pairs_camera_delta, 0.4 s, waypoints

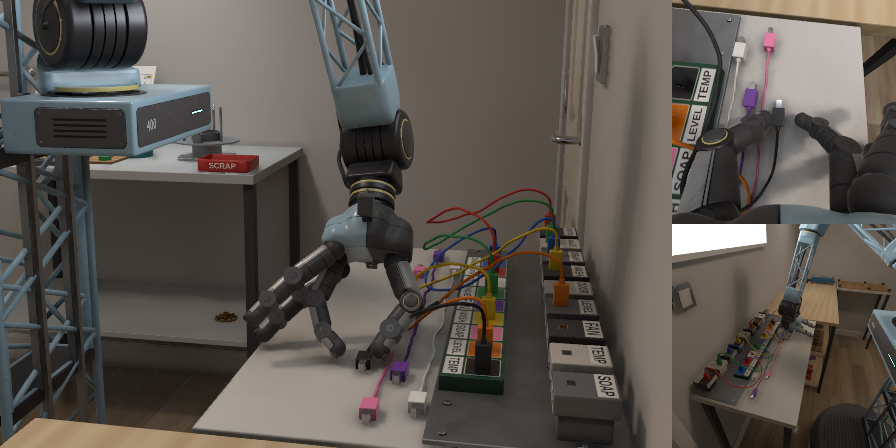R 28 139 1037, -10 90 -43, -99 -4 15, 29, tips 0 -27 176, 30 124 157, 0 25 178, -30 125 157. Base. Camera 394, 0 -97 -22

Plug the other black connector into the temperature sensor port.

position x=-6 y=+6 z=+2 grip=-1 thumb thumb_x=+0 thumb_y=-1 thumb_z=+0 index index_x=+0 index_y=+0 index_z=+0 middle middle_x=+0 middle_y=+0 middle_z=+0 ring ring_x=+0 ring_y=+0 ring_z=+0 | base forward=+0 left=+0 turn_left=+0.0
